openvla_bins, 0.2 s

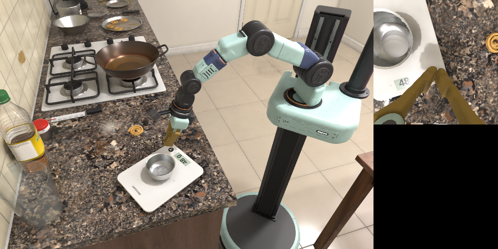R -57 53 883, -30 75 59, -19 -65 74, 0. Camera 1593, 0 -75 -66

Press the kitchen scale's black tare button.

128 131 131 128 128 128 0
